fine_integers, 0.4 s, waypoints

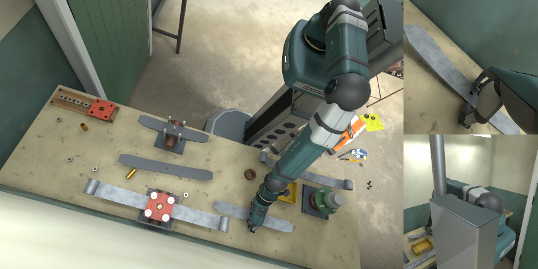R 60 646 -3, 0 0 -100, 3 100 0, 29, tips 15 17 107, 16 77 108, 7 44 63. Base. Camera 442 742 866, -9 -41 -91, -95 -24 21
5962,64633,-337,-448,-31373,-69,2884,1509,1698,10710,1616,7730,10784,651,4434,6318,0,0,0

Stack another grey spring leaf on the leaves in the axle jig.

5668,64694,-548,-440,-31369,-9,2347,1608,2098,10699,1581,7407,10795,651,4334,7418,-2,0,-3
